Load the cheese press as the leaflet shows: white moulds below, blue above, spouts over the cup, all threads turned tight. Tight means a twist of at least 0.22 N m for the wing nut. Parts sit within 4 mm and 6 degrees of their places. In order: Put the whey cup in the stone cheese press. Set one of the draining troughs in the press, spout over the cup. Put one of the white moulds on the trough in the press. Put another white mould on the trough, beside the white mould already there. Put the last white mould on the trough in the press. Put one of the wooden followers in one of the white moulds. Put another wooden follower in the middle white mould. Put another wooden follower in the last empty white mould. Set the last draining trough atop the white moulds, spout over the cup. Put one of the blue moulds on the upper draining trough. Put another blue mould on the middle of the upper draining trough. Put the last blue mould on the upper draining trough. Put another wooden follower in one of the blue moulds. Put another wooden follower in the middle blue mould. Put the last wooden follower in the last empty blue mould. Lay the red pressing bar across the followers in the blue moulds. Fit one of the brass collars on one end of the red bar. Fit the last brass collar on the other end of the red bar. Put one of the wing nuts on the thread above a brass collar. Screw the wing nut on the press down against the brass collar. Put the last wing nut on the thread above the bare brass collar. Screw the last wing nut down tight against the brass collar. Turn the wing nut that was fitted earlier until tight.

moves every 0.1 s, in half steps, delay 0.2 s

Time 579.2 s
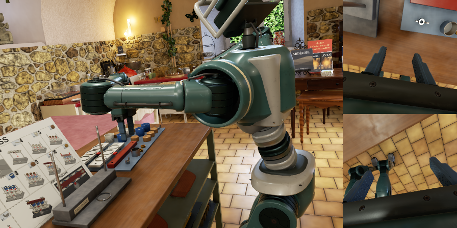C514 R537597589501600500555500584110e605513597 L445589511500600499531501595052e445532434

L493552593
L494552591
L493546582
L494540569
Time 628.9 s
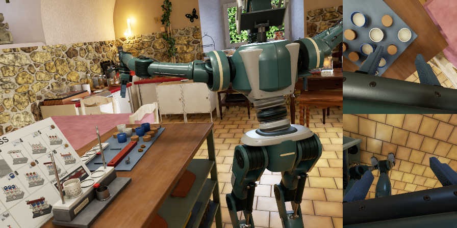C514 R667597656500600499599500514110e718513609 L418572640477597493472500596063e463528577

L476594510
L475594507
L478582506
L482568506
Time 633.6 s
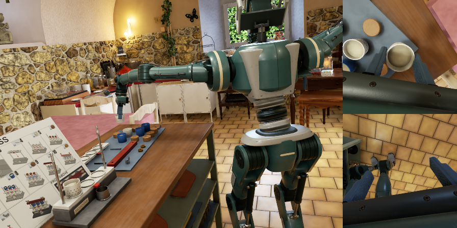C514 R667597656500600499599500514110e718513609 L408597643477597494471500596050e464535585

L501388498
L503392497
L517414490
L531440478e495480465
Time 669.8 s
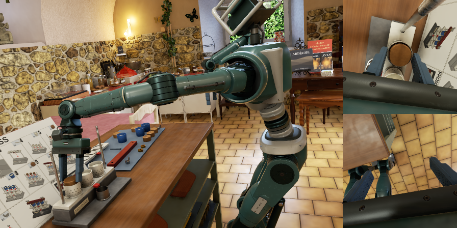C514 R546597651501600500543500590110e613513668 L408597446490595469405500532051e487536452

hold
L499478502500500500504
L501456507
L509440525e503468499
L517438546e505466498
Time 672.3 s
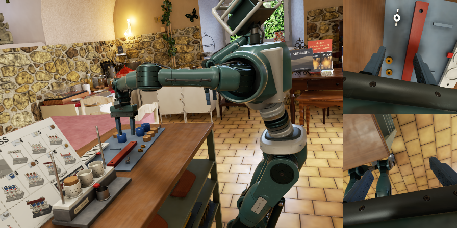C514 R546597651501600500543500590110e613513668 L437596545497599488405500531055e476530485

L531526602507500499500
L530526604509500499500
L529524606510500498500
L529524601508500497500
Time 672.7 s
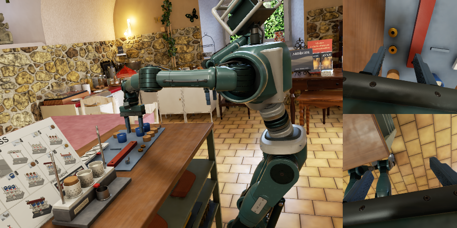C514 R546597651501600500543500590110e613513668 L443602567498600493405500531055e475533502

L527522590507500499500
L524518577
L514514554504500500500
L509510534
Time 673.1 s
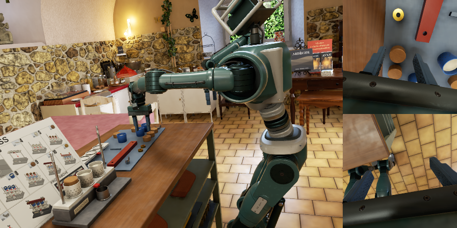C514 R546597651501600500543500590110e613513668 L449606587500600498405500531055e479539519

L504504517
hold
hold
hold
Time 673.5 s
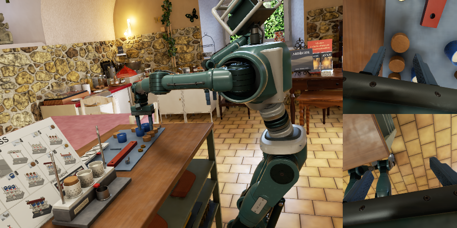C514 R546597651501600500543500590110e613513668 L450608593500600500405500531055e482541526

L498512495
L498526490
L498536490
L499536493
L500532496
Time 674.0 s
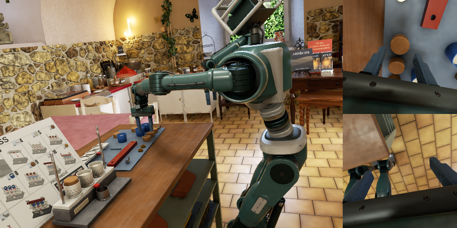C514 R546597651501600500543500590110e613513668 L450610592500600500405500531055e481542526

L501526498
L500518500
L499510502
L500504500
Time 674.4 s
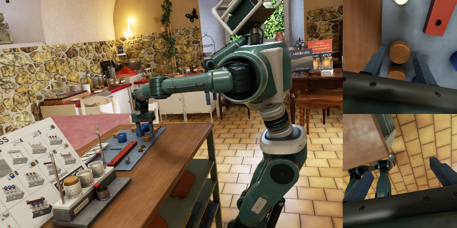C514 R546597651501600500543500590110e613513668 L450617591500600500405500531055e481546525

hold
hold
hold
L500500500500500500479
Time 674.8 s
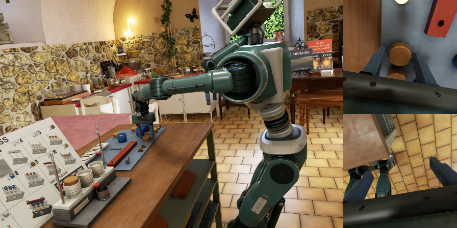C514 R546597651501600500543500590110e613513668 L450618591500600500405500531055e482547526

hold
hold
hold
hold
hold
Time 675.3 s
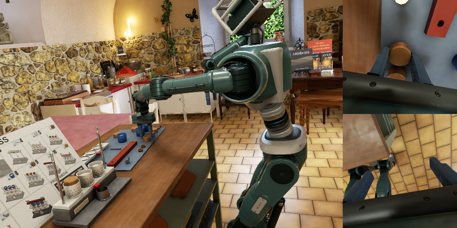C514 R546597651501600500543500590110e613513668 L450618591500600500405500531040e482547525

L500500500500500500493
hold
hold
L500500500500500500504
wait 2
L500478500
L498452499
L495428491
L492422479
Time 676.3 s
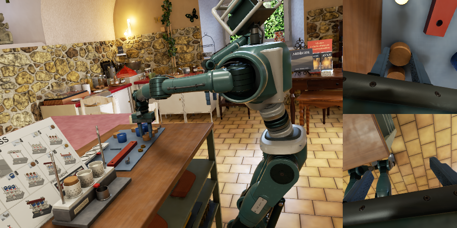C514 R546597651501600500543500590110e613513668 L450615591500600500405500531039e481546525

L476432449
L462454421
L453470402
L453476400e485480418
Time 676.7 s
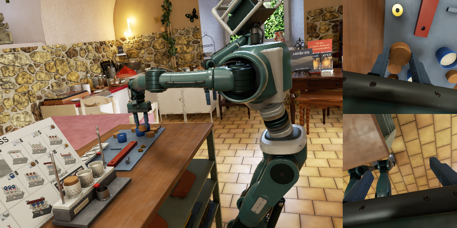C514 R546597651501600499543500590110e613513668 L447601584500600500405500531039e479538519

L452478399e491482420
L453478402e496484427
L452478399
L452478399
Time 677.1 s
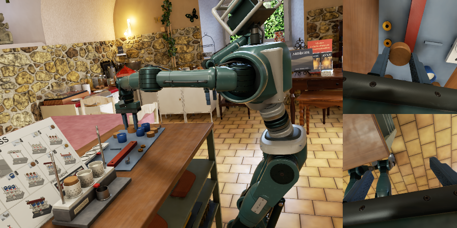C514 R546597651501600499543500590110e613513668 L437596563500600500405500531039e475533501

L453478402
L451478401
L453478402
L453478402
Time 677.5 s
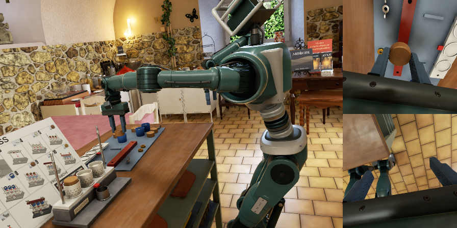C514 R546597651501600500543500590110e613513668 L427591542500600500405500531039e476532487

L452478399
L453478402
L453480400
L454480398
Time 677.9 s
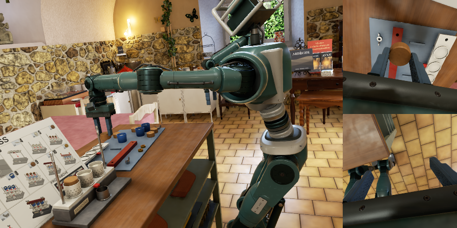C514 R546597651501600500543500590110e613513668 L418587524500600500405500531039e477531478

L461486397
L471492394
L485502392
L497512390
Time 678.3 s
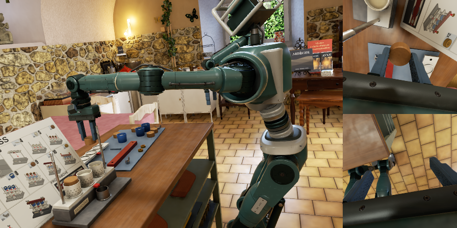C514 R546597651501600500543500590110e613513668 L408583500501600500405500531039e478531474

L510522394e525504437
L520526396
L524526408
L521522424
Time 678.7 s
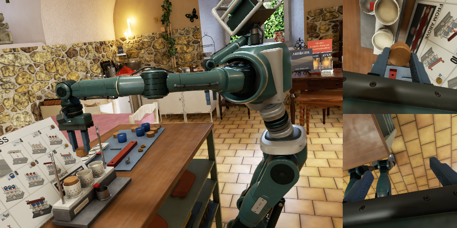C514 R546597651501600499543500590110e613513668 L409586477500600500405500531039e481533464

L516516448
L510510465
L505506483
hold
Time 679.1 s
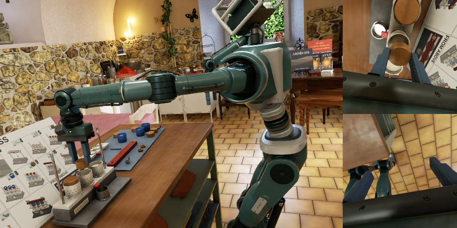C514 R546597651501600500543500590110e613513668 L413590464500600500405500531039e487535453

hold
hold
L499508502
L497518501
L497520501
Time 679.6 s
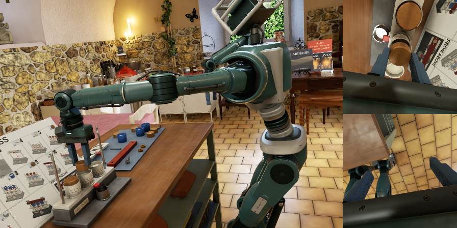C514 R546597651501600500543500590110e613513668 L413591462500600500405500531039e487535452

L500514500
L500514500
L500516500
L500514500
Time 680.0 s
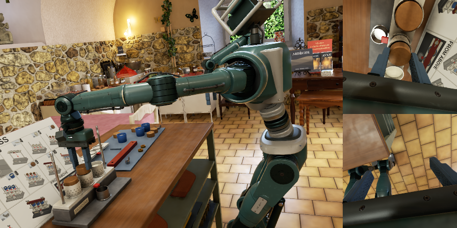C514 R546597651501600500543500590110e613513668 L413595462500600500405500531039e487536452

L500510500
L500506500
hold
hold
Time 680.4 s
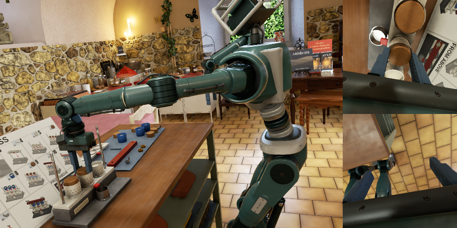C514 R546597651501600500543500590110e613513668 L413597462500600500405500531039e487537452

hold
L500502500500500500512
hold
hold
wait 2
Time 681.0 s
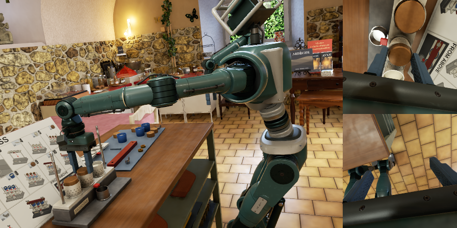C514 R546597651501600500543500590110e613513668 L413598462500600500405500531050e487537452

hold
L500478500500498500504
L503456499500496500500
L506444492502486501500
L509448484502476501500
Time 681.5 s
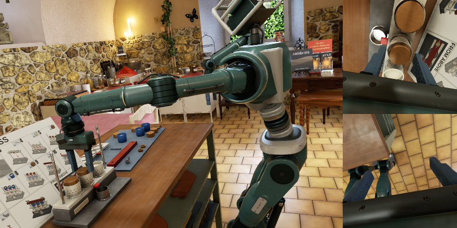C514 R546597651501600500543500590110e613513668 L413595462500600500405500530055e487537452

L511458479504468500500
L514468478504464500500
L514476478504462500500
L514476478504462500500
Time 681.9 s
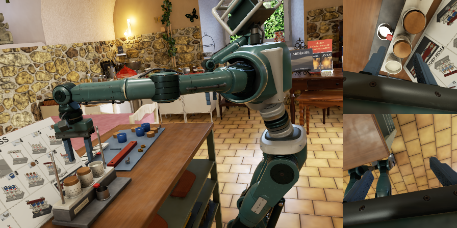C514 R546597651501600500543500590110e613513668 L415586459500600502401500516055e489534449

L514478478504464500500
L512478477503464499500
L512478477503464499500
L512478477504462502500
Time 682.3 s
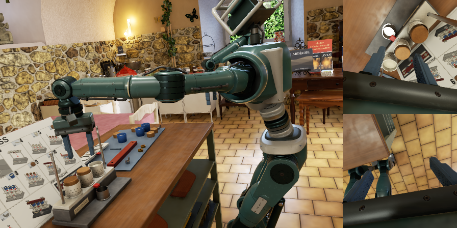C514 R546597651501600500543500590110e613513668 L418581454499600505401500489055e492533445

L514478478504462502500
L515478476504464502500
L512478477504464502500
L512478477504462502500
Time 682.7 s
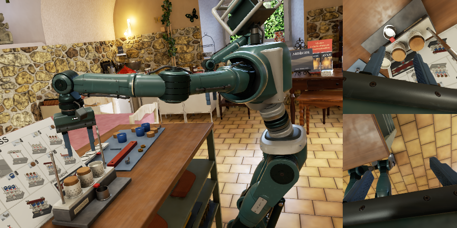C514 R546597651501600500543500590110e613513668 L421576449497600507408500460055e496533441

L512478477504462502500
L512478477504464502500
L513478475503464503500
L512478477503464503500
